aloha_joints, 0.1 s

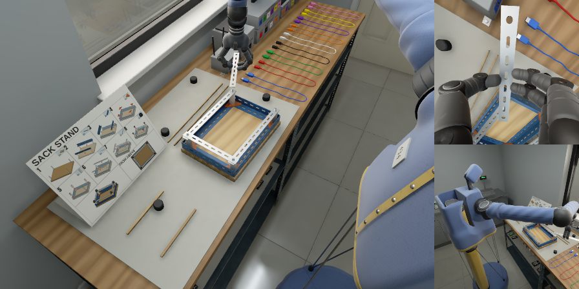R joints 108 68 -122 91 -74 5 -82, 711 -659 139, 1 -1 -100, -97 -24 -1, 17, tips 0 -21 160, 15 18 160, -15 18 160. Torso joints 799. Base. Camera 369 443 987, 24 -59 -77, -94 -35 -2
[1.888, 1.196, -2.129, 1.588, -1.300, 0.093, -1.434, 0.11, 0.000, -0.021, 0.160, 0.015, 0.018, 0.160, -0.015, 0.018, 0.160, 0.799, 0.000, 0.000, 0.000]

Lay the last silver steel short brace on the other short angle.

[1.932, 1.228, -2.153, 1.737, -1.316, 0.071, -1.663, 0.01, 0.000, -0.005, 0.150, 0.015, 0.006, 0.154, -0.015, 0.007, 0.154, 0.796, 0.000, 0.000, 0.000]
